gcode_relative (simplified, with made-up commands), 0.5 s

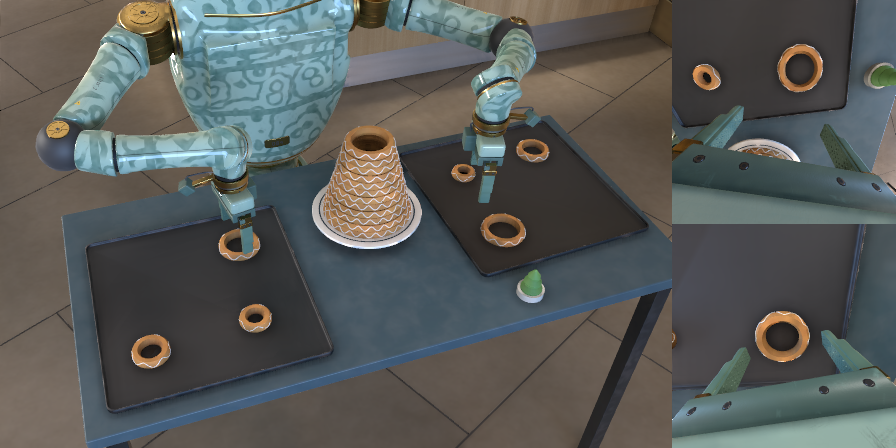R 414 -156 49, 0 0 -100, -99 -16 0, 100. L 513 326 138, -1 0 -100, 95 -33 -1, 108. Base. Camera 1516 -326 1084, -69 24 -68, 32 95 0

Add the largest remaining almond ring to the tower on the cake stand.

T2 G91 G1 X30.4 Y45.5 Z-71.3 A-0.3 B-0.1 C6.8 S108.1
